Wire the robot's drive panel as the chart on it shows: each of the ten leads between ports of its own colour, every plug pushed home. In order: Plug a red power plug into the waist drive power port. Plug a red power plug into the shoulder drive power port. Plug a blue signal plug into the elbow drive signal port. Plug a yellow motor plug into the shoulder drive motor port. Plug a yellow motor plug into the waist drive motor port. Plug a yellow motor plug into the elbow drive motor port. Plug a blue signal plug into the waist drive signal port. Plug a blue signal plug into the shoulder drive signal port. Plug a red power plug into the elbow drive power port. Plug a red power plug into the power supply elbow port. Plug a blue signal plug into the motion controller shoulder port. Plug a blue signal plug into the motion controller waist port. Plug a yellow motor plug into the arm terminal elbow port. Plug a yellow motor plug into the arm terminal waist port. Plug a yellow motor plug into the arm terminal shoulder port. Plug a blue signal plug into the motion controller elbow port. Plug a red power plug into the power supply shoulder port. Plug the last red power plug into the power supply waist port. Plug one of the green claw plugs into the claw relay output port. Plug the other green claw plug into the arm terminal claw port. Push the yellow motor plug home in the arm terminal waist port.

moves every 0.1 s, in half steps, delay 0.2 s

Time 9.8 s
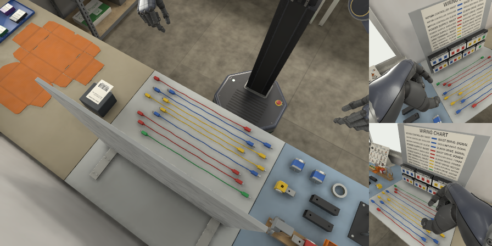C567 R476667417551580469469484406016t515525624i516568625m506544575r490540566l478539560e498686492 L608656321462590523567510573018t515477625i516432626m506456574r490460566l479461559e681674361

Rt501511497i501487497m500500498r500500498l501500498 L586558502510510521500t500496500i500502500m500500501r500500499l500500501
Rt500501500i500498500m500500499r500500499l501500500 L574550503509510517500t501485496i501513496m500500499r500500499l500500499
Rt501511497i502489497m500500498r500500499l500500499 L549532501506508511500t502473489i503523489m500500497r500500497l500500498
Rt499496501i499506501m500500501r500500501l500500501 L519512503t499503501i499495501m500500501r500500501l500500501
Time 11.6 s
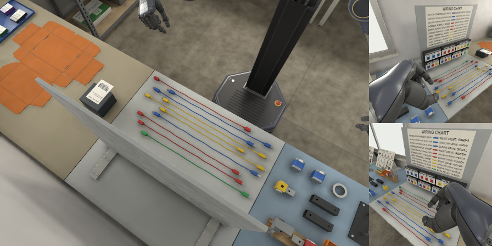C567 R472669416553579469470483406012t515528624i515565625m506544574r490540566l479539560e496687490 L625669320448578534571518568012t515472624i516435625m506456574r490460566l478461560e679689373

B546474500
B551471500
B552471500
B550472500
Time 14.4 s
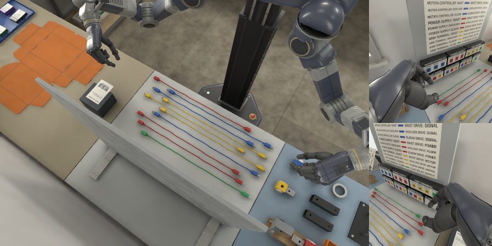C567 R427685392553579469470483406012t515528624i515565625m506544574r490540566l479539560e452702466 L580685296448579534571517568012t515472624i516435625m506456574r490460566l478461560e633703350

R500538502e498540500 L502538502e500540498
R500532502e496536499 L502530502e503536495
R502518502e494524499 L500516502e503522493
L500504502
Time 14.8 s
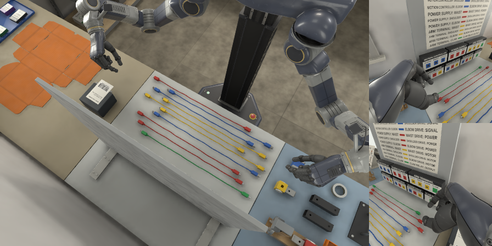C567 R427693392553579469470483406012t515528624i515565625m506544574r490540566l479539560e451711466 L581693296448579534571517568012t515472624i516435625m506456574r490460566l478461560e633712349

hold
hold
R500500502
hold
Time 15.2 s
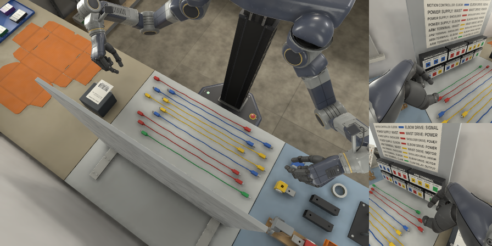C567 R427694392553579469470483406012t515528624i515565625m506544574r490540566l479539560e451712466 L580694296448579534571517568012t515472624i516435625m506456574r490460566l478461560e634713349

R514504489
R541514468502502500500
R566524449504504499500
R581530434502506498500
R588532429502506498500e532538476
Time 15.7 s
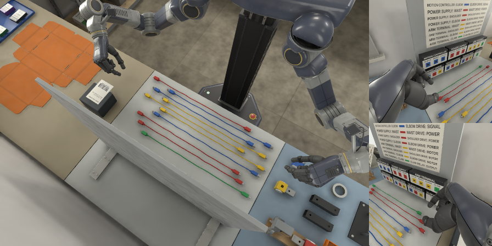C567 R433696387553579469469484406012t515528624i515565625m506544574r490540566l479539560e454716463 L580694296449579534571517568012t515472624i516435625m506456574r490460566l478461560e634713349

R590532428504506499500e530532476
R588532429504506499500e529528470
R588532429502506498500e528526466
R588532427502506498500e524524465
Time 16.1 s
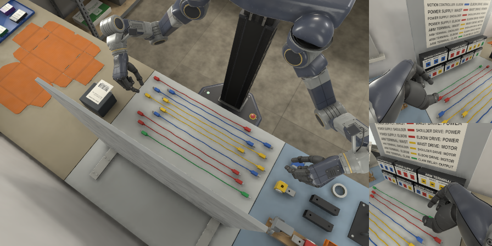C567 R453704371553579469465487407012t515528624i515565625m506544574r490540566l479539560e461724457 L581694296449579534571517568012t515472624i516435625m506456574r490460566l478461560e634713349

R588532427502506500500
R588532429504506499500
R588532429504506499500
R588532429502506500500
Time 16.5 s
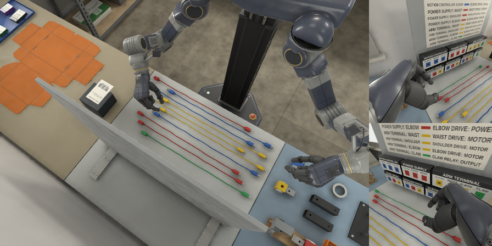C567 R473711354552579469461490408012t515528624i515565625m506544574r490540566l479539560e466728449 L581694296448579534571517568012t515472624i516435625m506456574r490460566l478461560e634713349

R588534429502506498500e505502450
R588534427502506498500e500496445
R586534427502506500500e502492435
R587534429504506499500e505490428
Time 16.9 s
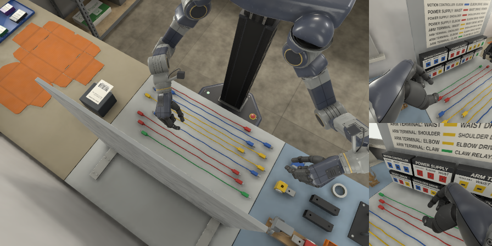C567 R493718338552579469457493410012t515528624i515565625m506544574r490540566l479539560e467728437 L581694296448579534571517568012t515472624i516435625m506456574r490460566l478461560e634713349

R586534427504508497500e508486423
R586532427502508498500
R586532427502506500500
R584534427502506500500
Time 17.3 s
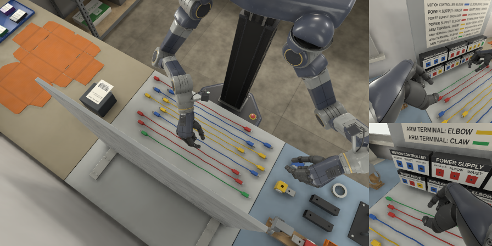C567 R513726321552580469453496412012t515528624i515565625m506544574r490540566l479539560e469725420 L581694296448579534571517568012t515472624i516435625m506456574r490460566l478461560e634713349

R584536425502508498500e535472416
R577542433502508498500
R563552446502506500500
R544558461
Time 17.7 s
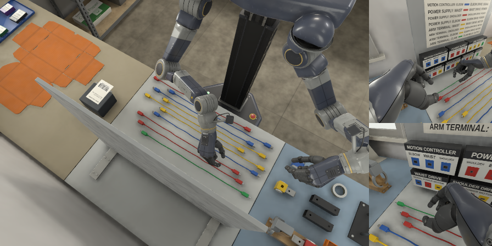C567 R533734305552580469450499414012t515528624i515565625m506544574r490540566l479539560e477720403 L581694296448579534571517568012t515472624i516435625m506456574r490460566l478461560e634713349

R524554477
R508538488
R499516496
hold
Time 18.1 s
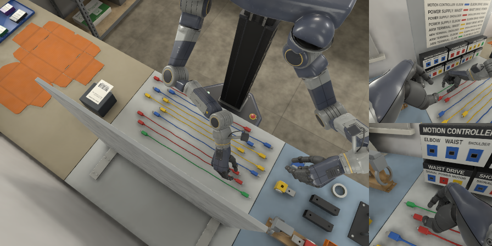C567 R542747297551580469448499414012t515528624i515565625m506544574r490540566l479539560e483720399 L581694296448579534571517568012t515472624i516435625m506456574r490460566l478461560e634713349

R498500502
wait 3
R496498503
hold
hold
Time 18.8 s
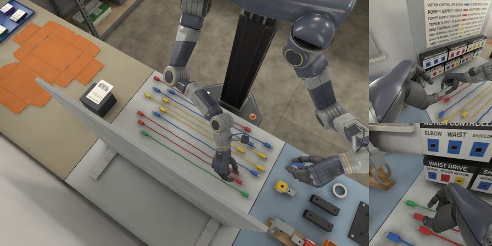C567 R542747297551580468448499415012t515528624i515565625m506544574r490540566l479539560e483720399 L581694296448578534571517568012t515472624i516435625m506456574r490460566l478461560e634713349

R498498502
hold
R500500500
R508516497
R513532495502502498500
R515538495e513498492
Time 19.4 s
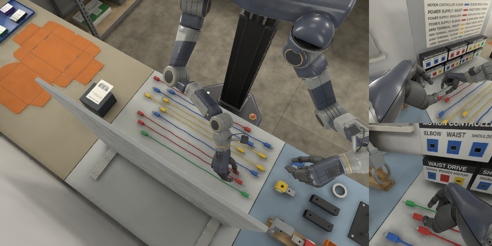C567 R542748296551580468448499415012t515528624i515565625m506544574r490540566l479539560e484720399 L581694296448579534571517568012t515472624i516435625m506456574r490460566l478461560e634713349

R515534493
R511526496
R510520498
R506516499
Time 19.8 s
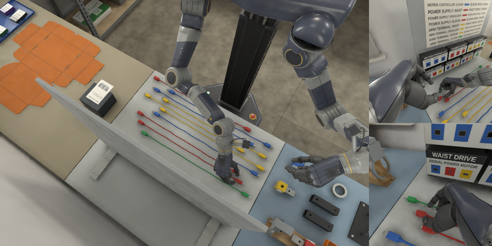C567 R545756294551580469447501415012t515528624i515565625m506544574r490540566l479539560e487720397 L581694296448578534571517568012t515472624i516435625m506456574r490460566l478461560e634713349

R504512499
hold
R500500502
hold
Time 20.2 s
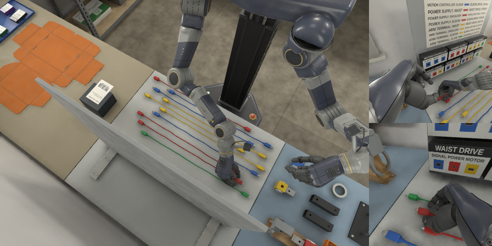C567 R547759294551580469447501415012t515528624i515565625m506544574r490540566l479539560e488720397 L581694296448579534571517568012t515472624i516435625m506456574r490460566l478461560e634713349

Rt500505500i500495500
hold
Ri500495500
Rt500504500i501495500
Ri501495500
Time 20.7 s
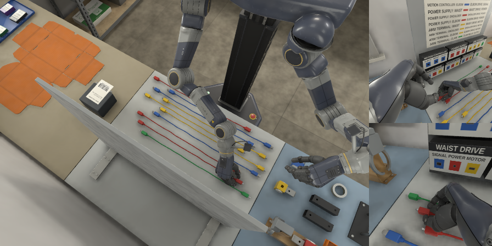C567 R547760294551580469447501415006t515532624i515561625m506544574r490540566l479539560e488720397 L581694296448578534571517568012t515472624i516435625m506456574r490460566l478461560e634713349

Rt501500500i500498500
Rt501506498i501493497m500500499r500500499l500500499
Rt501513496i502487495m500500497r500500497l501500497
Rt502517494i503484494
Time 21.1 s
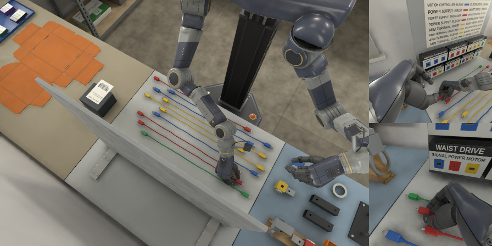C567 R547759294551580469447501415004t515532625i516559626m506544574r490540566l479539560e488720397 L581694296448578534571517568012t515472624i516435625m506456574r490460566l478461560e634713349

Rt501517494i502485494m500500497r500500497l501501497
R498496502i502484494m500500497r500500497l501500497
R498490502m500500497l500500498
R500478502i503484494m500500497r500500497l500500498
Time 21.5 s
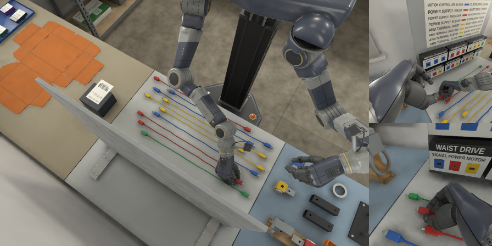C567 R547759294551580469447501415002t515534624i516558625m506544571r490540563l479540556e488720397 L581694296448578534571517568012t515472624i516435625m506456574r490460566l478461560e634713349

R500466502
R500466502t502516495m500500497r500501497l500501498
hold
Rm500500497r500501498l500501498
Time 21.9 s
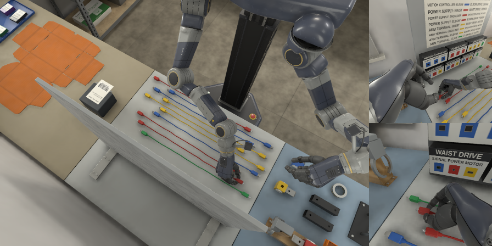C567 R547754294551580469447501415002t515534624i516558625m506544567r490540559l479540554e487719396 L581694296448578534571517568012t515472624i516435625m506456574r490460566l478461560e634713349

hold
Rm500500497r500501498
R496484503501504494500
R492458503503514483500m500501499r500501499l500501499
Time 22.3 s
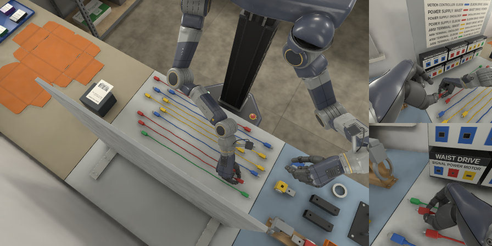C567 R547753294551580469447501415002t515534624i516558625m506544564r490541557l478541552e487719396 L581694296448578534571517568012t515472624i516435625m506456574r490460566l478461560e634713349

R490452502507522472500e495496497
R486466501508526466500t503516495r499502499
R483480497509528462500
R484490499511530459500
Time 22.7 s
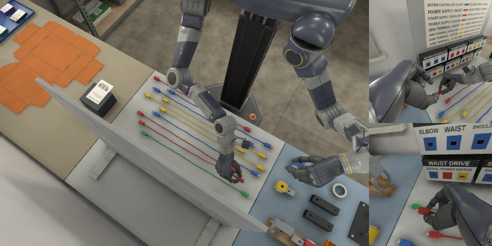C567 R545745293561571464437515424002t515534624i516558625m506545563r490542556l478542551e487719397 L581694296448578534571517568012t515472624i516435625m506456574r490460566l478461560e634713349

R484492501510532457500
R484492501510532457500
R484492501508532458500
R484492501509532460500
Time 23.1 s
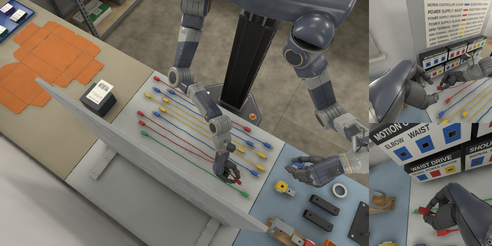C567 R542742292571552453430543443002t515534624i516558625m506545563r490543555l478542551e489722400 L581694296448578534571517568012t515472624i516435625m506456574r490460566l478461560e634713349

R486492501511530459500
R486496501510530457500
R486500501508532458500
R486502501509532460500
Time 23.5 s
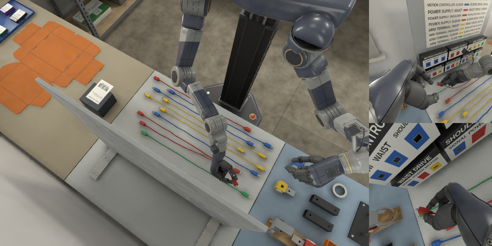C567 R538740291571531437439572467002t515534624i516558625m506545563r490543555l478542551e491725403 L581694296448578534571517568012t515472624i516435625m506456574r490460566l478461560e634713349

R488502500511530459500e506506509
R490504502510530457500e506506509
R488504502511532459500
R490504502509530460500
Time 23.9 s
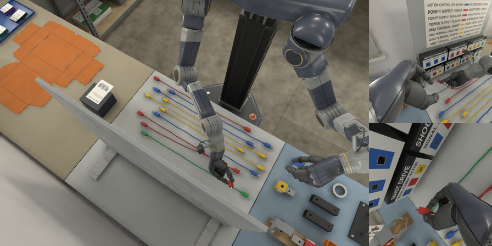C567 R535741290563517424456588484002t515534624i516558625m506545563r490543555l478542551e493727406 L581694296448578534571517568012t515472624i516435625m506456574r490460566l478461560e634713349

R490502500507528462500
R490502500508526466500t501517494i502483493
R489502498508524468500
R489504494507522470500
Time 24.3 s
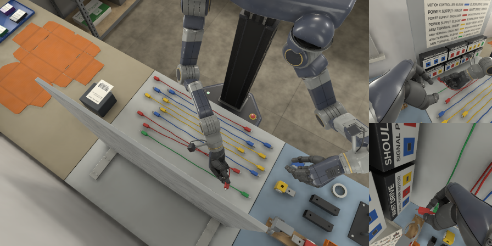C567 R532741289546506411485599499002t515534624i516558625m506545563r490543555l478542551e496729408 L581694296448578534571517568012t515472624i516435625m506456574r490460566l478461560e634713349

R485506486506518477500e515498493
R477512476505514483500e514492485
R478512471502508489500
R481508477501504494500
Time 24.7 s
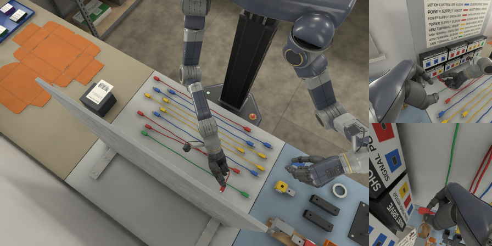C567 R529743285536503407500600504002t514534624i516558625m506545563r490543555l478542551e499728407 L581694296448579534571517568012t515472624i516435625m506456574r490460566l478461560e634713349

R487504486
R493500495
hold
hold
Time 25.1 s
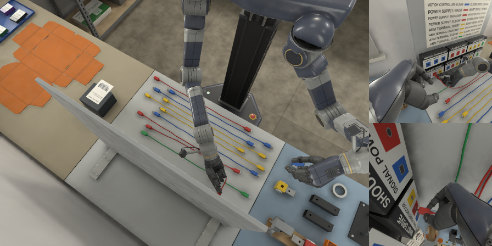C567 R526745281534503406503600504002t514534624i516558625m506545563r490543555l478542551e498727404 L581694296448578534571517568012t515472624i516435625m506456574r490460566l478461560e634713349

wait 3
R501498504
hold
hold
R500500502
hold
hold
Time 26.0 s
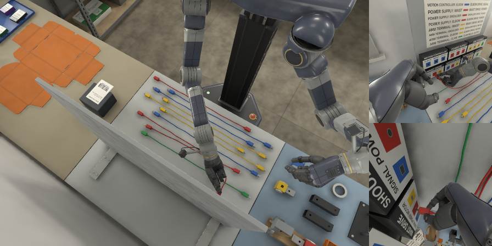C567 R526745282534503406503600504002t514534624i516558625m506545563r490543555l478542551e498727404 L581694296448578534571517568012t515472624i516435625m506456574r490460566l478461560e634713349

R500496502500502498500
R500496502501502496500
R500496502
R498496502502500498500
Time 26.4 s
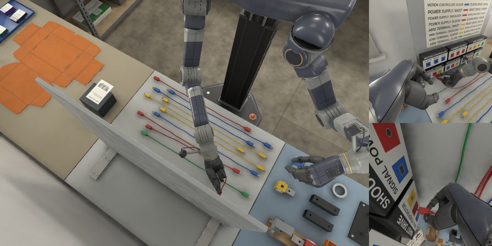C567 R526745281533503406504600504002t514534624i516558625m506545563r490543555l478542551e499727404 L581694296448578534571517568012t515472624i516435625m506456574r490460566l478461560e634713349

R498498500
R495498497
R495496497
R495492497
